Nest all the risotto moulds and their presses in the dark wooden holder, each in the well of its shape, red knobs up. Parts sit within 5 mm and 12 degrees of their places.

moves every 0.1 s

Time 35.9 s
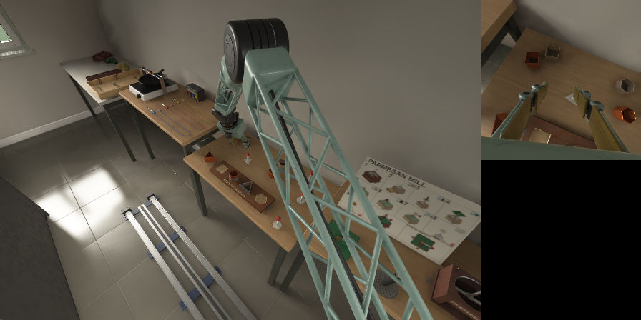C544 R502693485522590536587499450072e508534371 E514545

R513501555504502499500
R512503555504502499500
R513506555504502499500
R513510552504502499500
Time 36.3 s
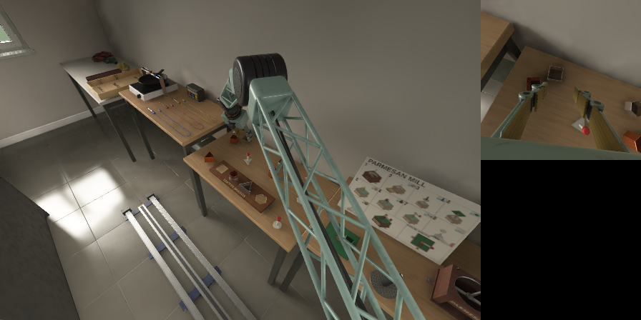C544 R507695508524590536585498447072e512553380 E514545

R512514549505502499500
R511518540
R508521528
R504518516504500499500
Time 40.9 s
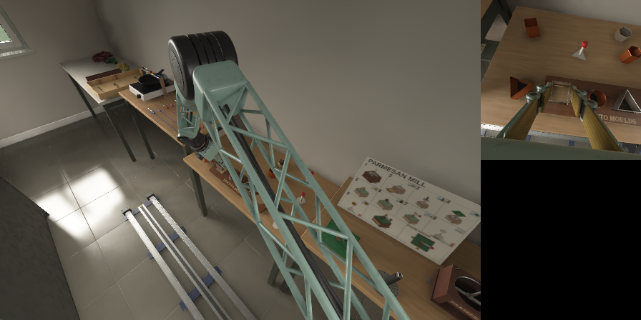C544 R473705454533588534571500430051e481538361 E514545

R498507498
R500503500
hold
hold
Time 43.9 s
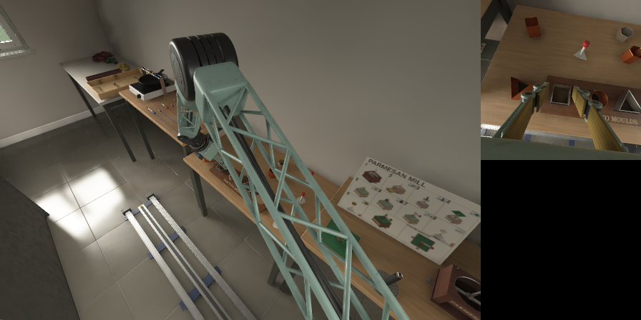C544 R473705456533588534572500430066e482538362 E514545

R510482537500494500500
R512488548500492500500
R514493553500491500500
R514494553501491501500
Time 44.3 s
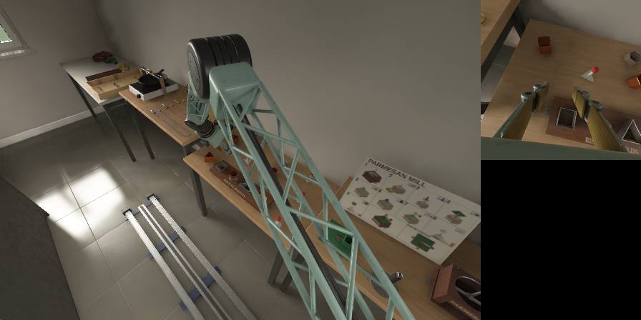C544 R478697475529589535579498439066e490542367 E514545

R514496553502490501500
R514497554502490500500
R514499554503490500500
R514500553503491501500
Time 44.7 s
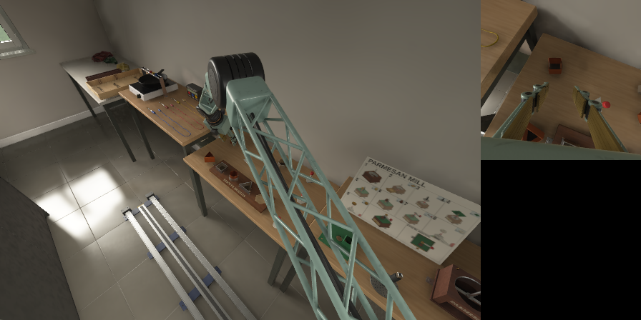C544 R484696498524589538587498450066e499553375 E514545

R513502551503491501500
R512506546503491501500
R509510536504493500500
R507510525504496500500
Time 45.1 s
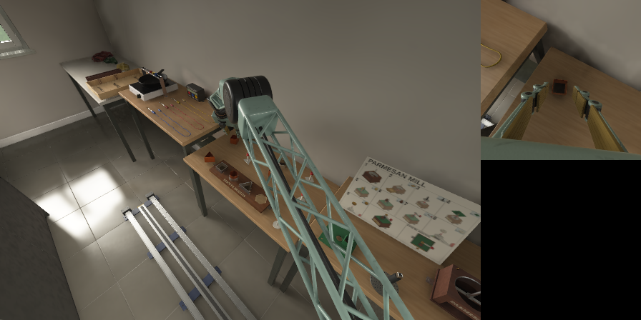C544 R489697516519590540591499460066e506570382 E514545

R503509513
R501506505
R499503501502499500500
hold
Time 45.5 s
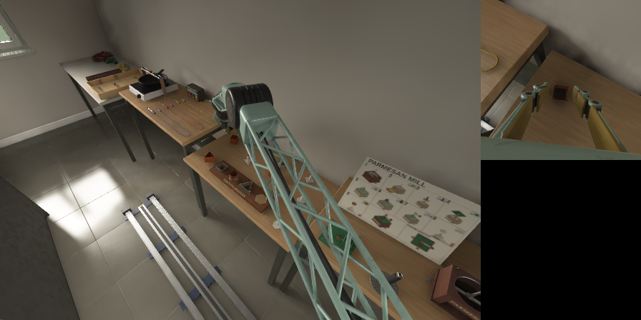C544 R490700521518589543593500462066e507574383 E514545

R500500500
hold
R500502500
R500506499
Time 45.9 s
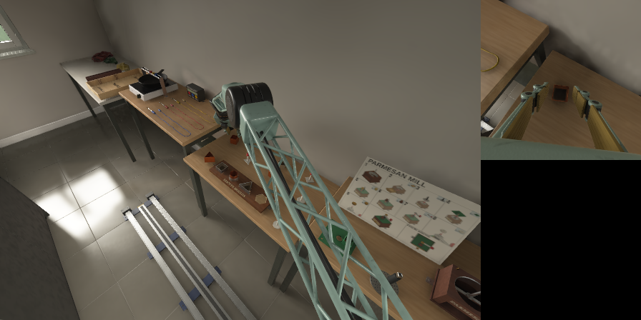C544 R490700521518588543593500462066e507574383 E514545

R500511499
R500514500
R500513501
R500508500
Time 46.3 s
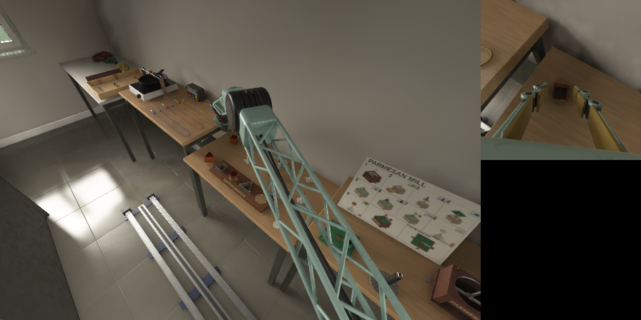C544 R490706521518588543593500462066e506578384 E514545

R500503500
R500501500
hold
R500500500500500500472
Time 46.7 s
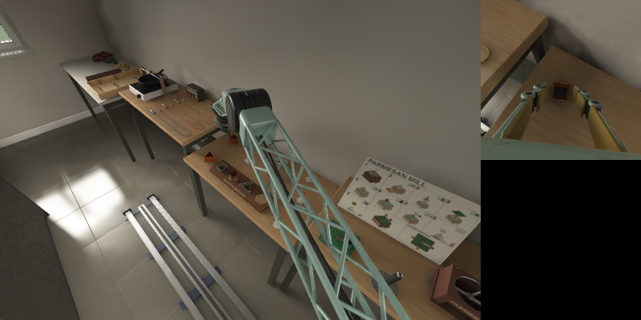C544 R490707521518588543593500462066e506578384 E514545

hold
hold
hold
hold
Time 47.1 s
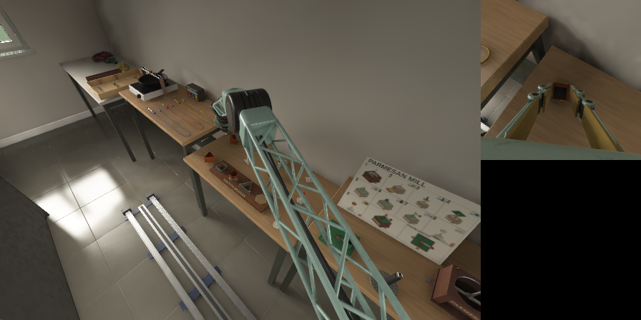C544 R490707521518588543593500462046e506578384 E514545

hold
hold
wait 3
R500494499
R499487497500498499500
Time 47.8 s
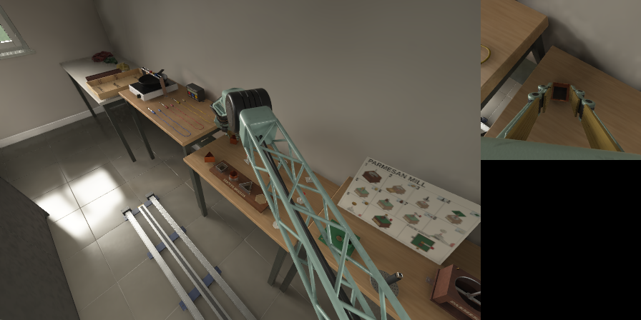C544 R490706521518588544593500462045e506577384 E514545

R497482487500494497500
R495482477500490494500
R493484470500486493500
R493488468499485493500
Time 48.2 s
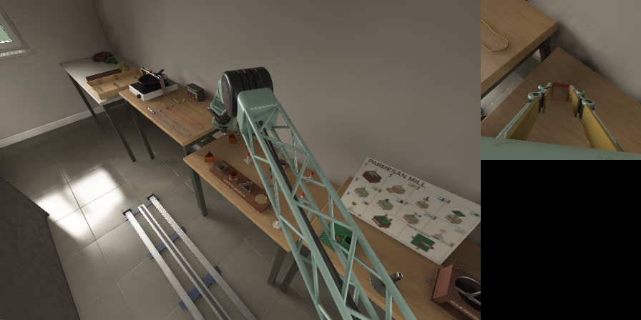C544 R488699512517586549597494477045e504559379 E514545

R495491468499485494500
R494492468498484494500
R494492467498483496500
R494494467498484497500
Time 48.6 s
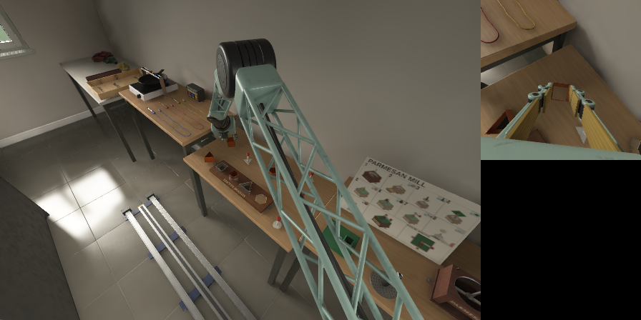C544 R485695498511584553599485502045e504542373 E514545

R494495467498483499500
R493495466497483500500
R494496466497483501500
R494497465496483502500
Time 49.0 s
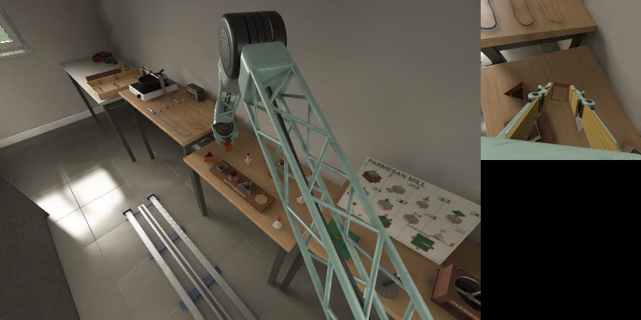C544 R481692484498585553595484528045e507529368 E514545

R494498464496483503500
R495499463496483504500
R495502461495483504500
R495504461495483504500
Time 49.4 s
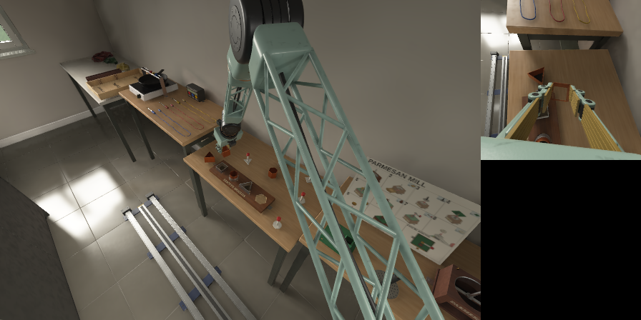C544 R477691469482587547585490552045e512521365 E514545

R495504464494484505500
R497508465493486504500
R497511476495489504500
R497514485497492503500
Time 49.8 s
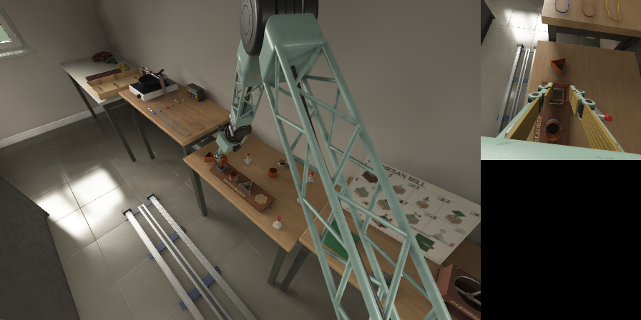C544 R475693456469588536573498568045e518518366 E514545

R499512495
R501506500
hold
hold
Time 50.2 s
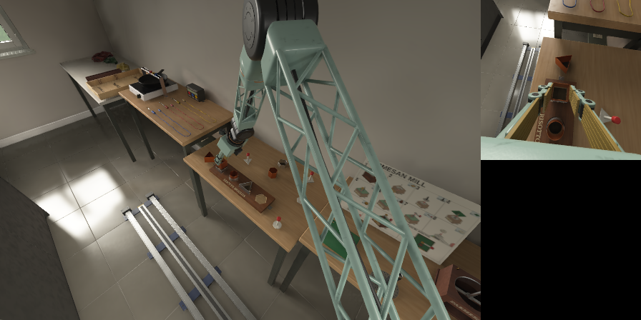C544 R475696454466588533571500571045e519521367 E514545

hold
R500501501
R500502500
R500503500
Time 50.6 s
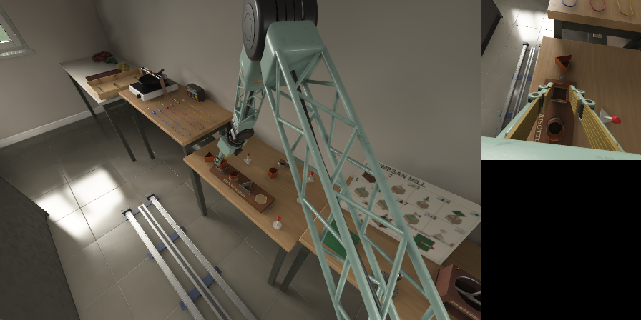C544 R475697454466588533571500571045e518521367 E514545

R500503500
R500504501
R500505501
R500505500
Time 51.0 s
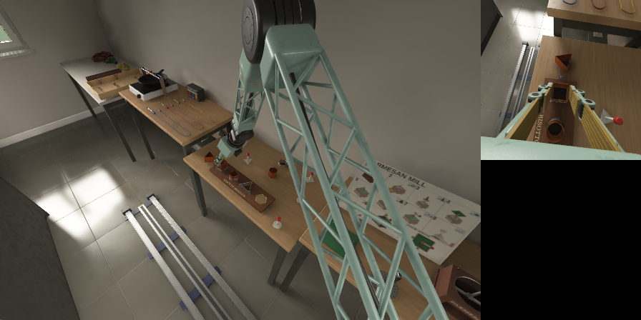C544 R475699454467588533571500571045e518523368 E514545

R500505500
R500505500
R500505500
R500504500
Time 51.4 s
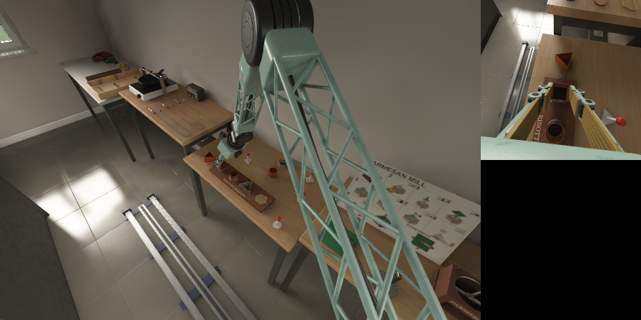C544 R475701454466588533571500571045e518524369 E514545

R500505500
R500506500
R500505500
R500505500
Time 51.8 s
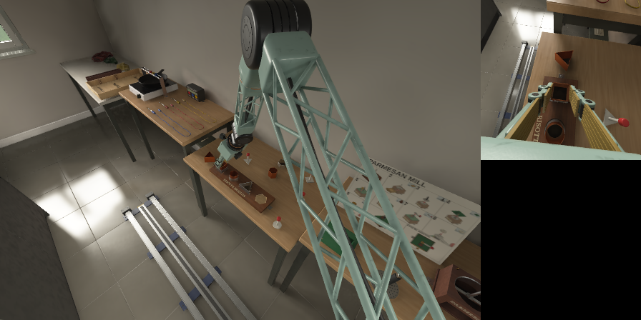C544 R475703454466588533571500571045e518526370 E514545

R500505500
R500505500
hold
hold
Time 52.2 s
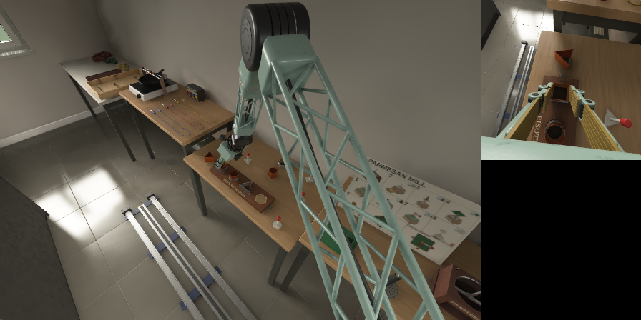C544 R475705454466588534571500571045e518527371 E514545

hold
R500500500499500500515
hold
hold
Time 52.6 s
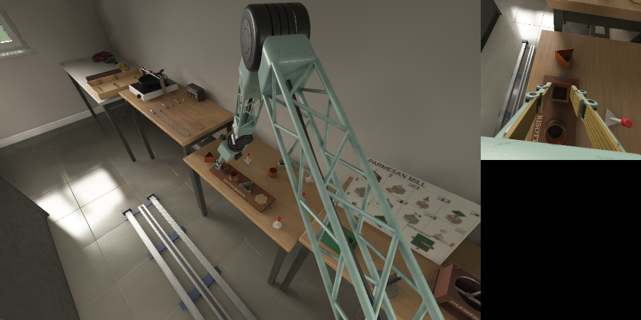C544 R475705454467588533571500571059e518528371 E514545

hold
hold
hold
R500497500
R500490500
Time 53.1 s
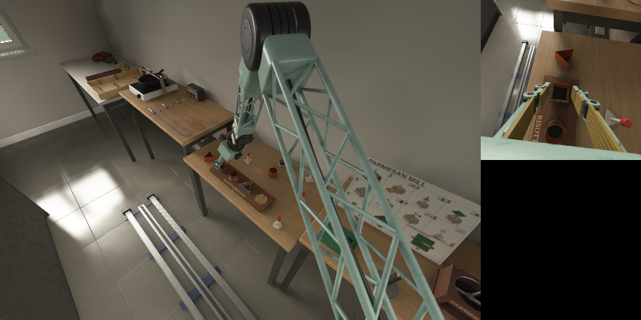C544 R475704454466588533571501571060e518527370 E514545

R497484502
R492482506500501499500
R486486512500503499516
R481491517499505499500
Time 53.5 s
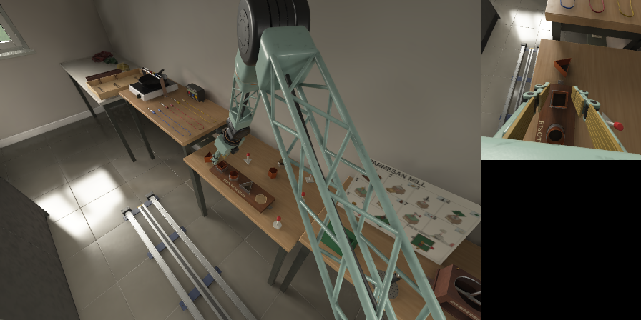C544 R470697458468589534573500569063e516523368 E514545

R480497518499505499500
R479498518500505499500
R480499518500505499500
R480500518500505500500
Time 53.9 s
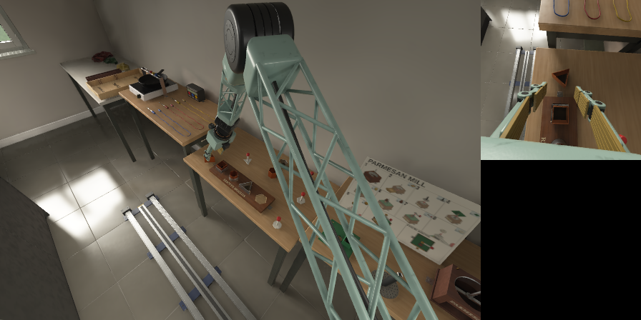C544 R461697466472590534578500563076e509527368 E514545

R480501517500505500500
R481501517500504500500
R483504515500504500500
R486507513501503500500
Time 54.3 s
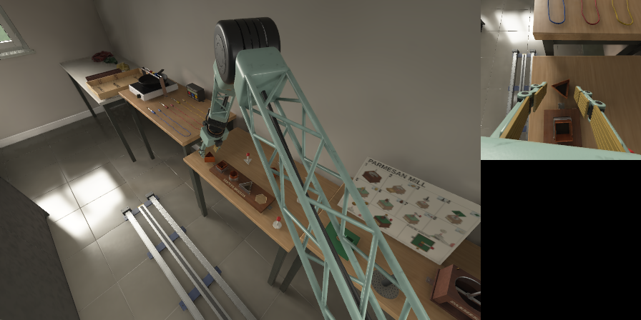C544 R454698472475590534581501558076e503533369 E514545

R489505509501502500500
R495505504501502500500
R498503501
R499501500
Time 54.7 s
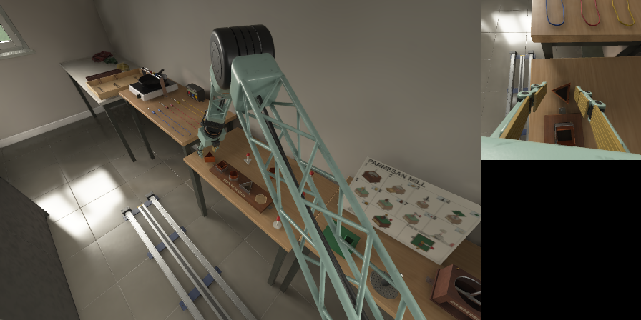C544 R452700474475590535582500557076e501537370 E514545

hold
hold
hold
R500504501
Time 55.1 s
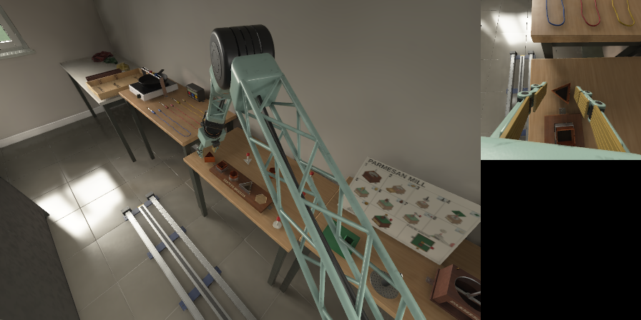C544 R452700474475590536582500557076e501537370 E514545

R500510501
R500514501
R499514500
R500510500
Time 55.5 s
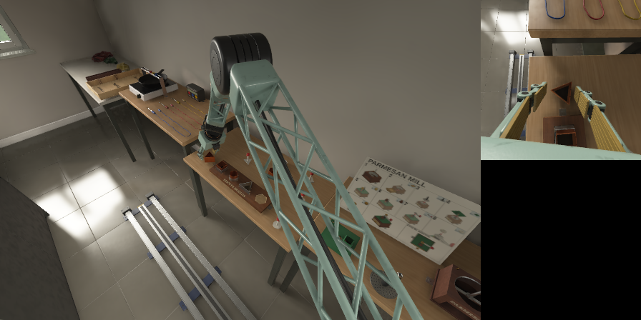C544 R451706474475590535582500557076e500541371 E514545

R500506500
hold
hold
hold
R500500500500500500471
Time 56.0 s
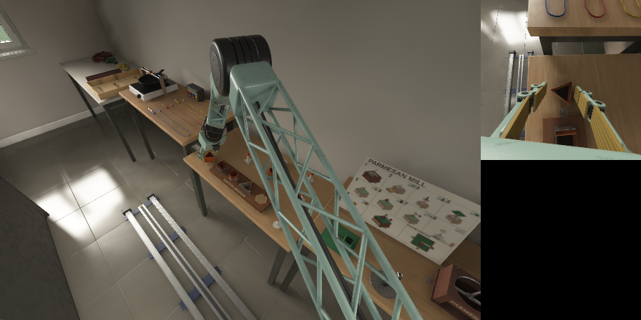C544 R451707475475590536582500557076e500542372 E514545

R500500500
hold
hold
hold
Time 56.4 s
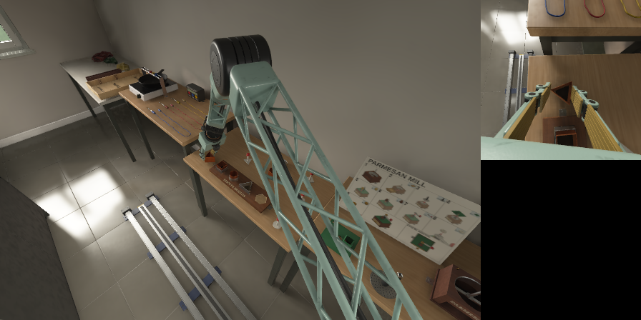C544 R451707475475590536582500557055e500542372 E514545

hold
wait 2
R500492500
R501483498
R507471492499503500500
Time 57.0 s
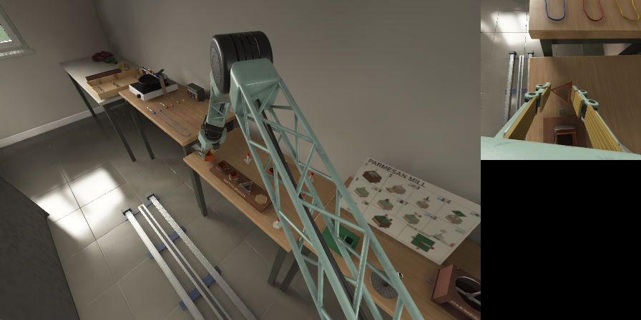C544 R452703474475590536582500557055e501539371 E514545

R514466486498506501500
R524467476497511502500
R532475468497514503500
R536484464497516503500
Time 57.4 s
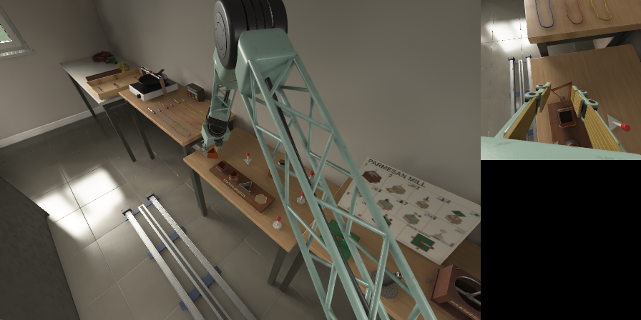C544 R461690465477589539590504543055e505522364 E514545

R539491461496517502500
R539497459496517501500
R541502457497518500500
R543506456498518499500
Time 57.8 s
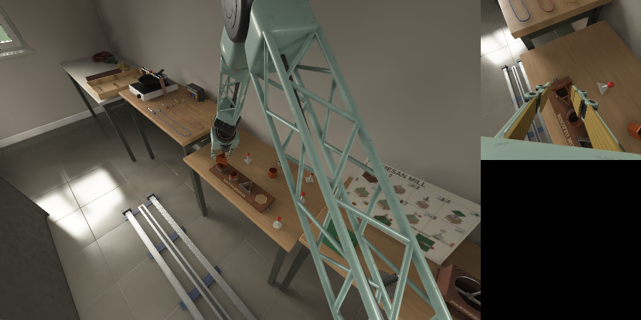C544 R477685449485590541598508518055e510509357 E514545

R545509455499517497500
R546512452498517496500
R543510455499517496500
R542513457499517495500
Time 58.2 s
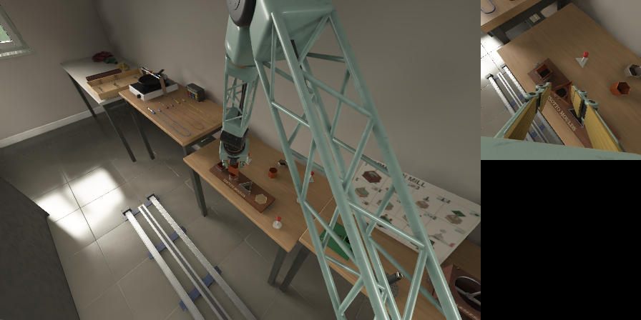C544 R494688432497590543600507493055e511502352 E514545

R538514462499515494500
R529516471499511494500
R519518482499508496500
R509515491499505497500
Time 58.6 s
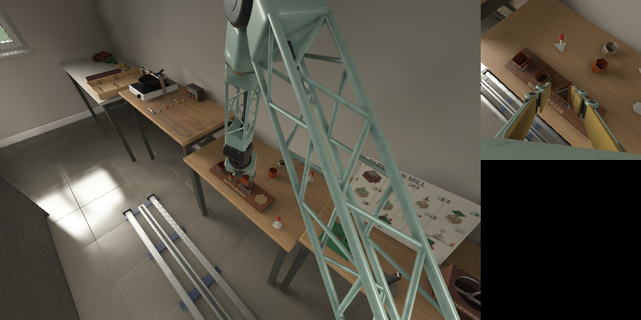C544 R506694419509590542597501476055e510504353 E514545

R503509497
R500504499
hold
hold
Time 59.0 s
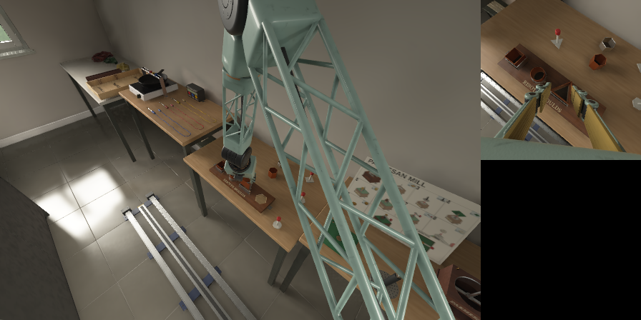C544 R507696419511590542597500474055e508506354 E514545

hold
hold
R500502500
R500503500
R500505500
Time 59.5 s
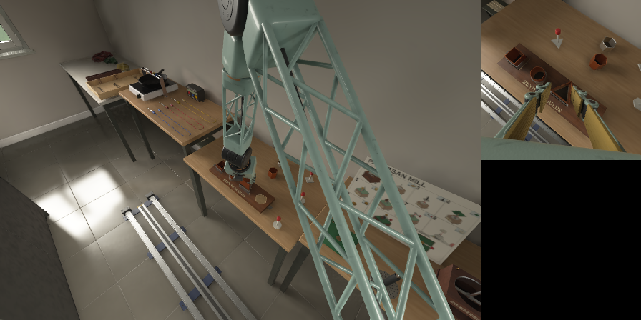C544 R507697419511590542597500474055e508507354 E514545

R500505500
R500505500
R500505500
R500505500
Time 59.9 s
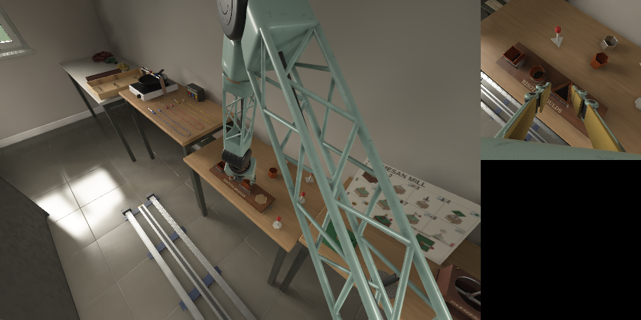C544 R507699419511590542597500475055e508509356 E514545

R500506500
R500505500
R500505500
R500504500
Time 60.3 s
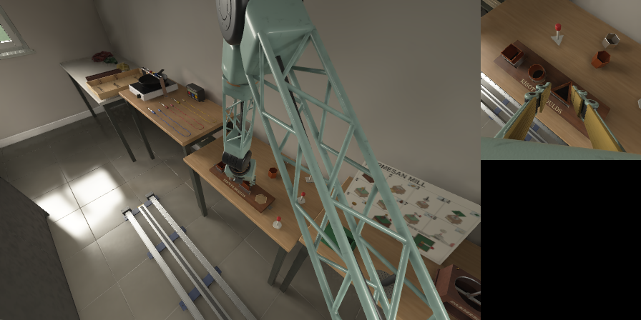C544 R507702419511590542597500475055e507511357 E514545

R500505500
R500505500
R500505500
R500505499
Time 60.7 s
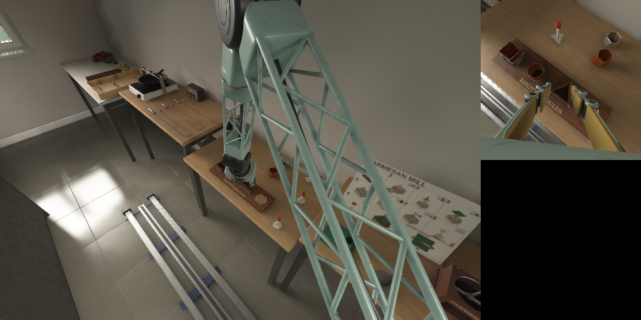C544 R507704419511590542597500474055e507513358 E514545

R500504499
R500502500
hold
hold
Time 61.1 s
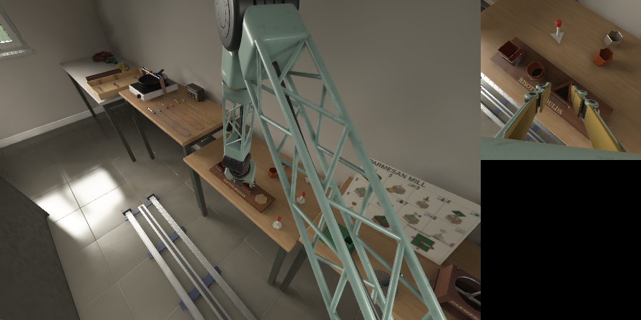C544 R507705419511590542597500475055e507514359 E514545

R500500500500500500515
hold
hold
hold
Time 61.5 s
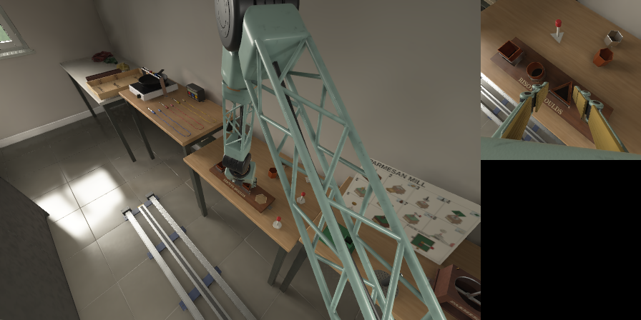C544 R507705419511590542597500475070e507514359 E514545

R500499500
R500493500
R502486501
R507481505500501500500
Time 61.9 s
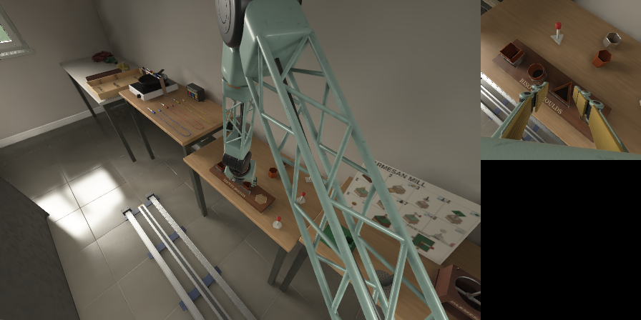C544 R507702419511590542597500475070e507511357 E514545

R514481511500503500503
R525486520500506500500
R534492527500509500500
R539497532500510500500
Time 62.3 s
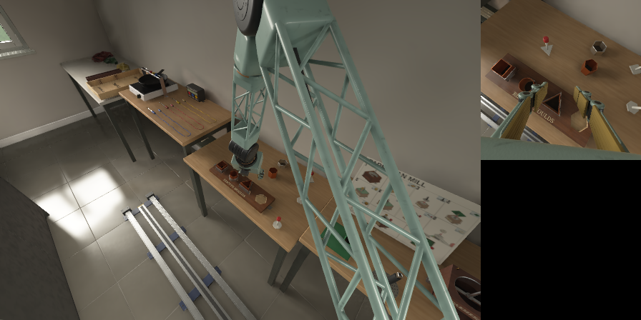C544 R518696427515590541594500466073e516507357 E514545

R539499532500509500500
R539501532500509500500
R539502532500510500500
R539502532501510499500
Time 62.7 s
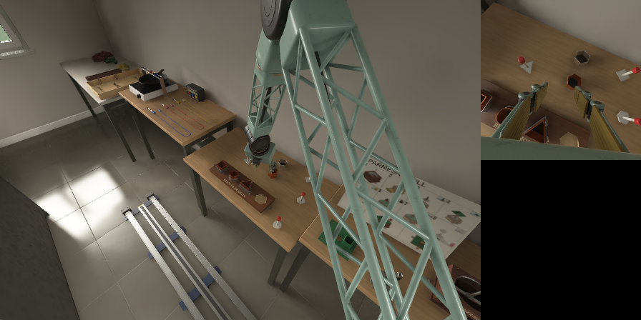C544 R535696441519591537588500453073e528511363 E514545

R540503533501509499500
R539504533501509499500
R539505533501509499500
R536507530501509499500
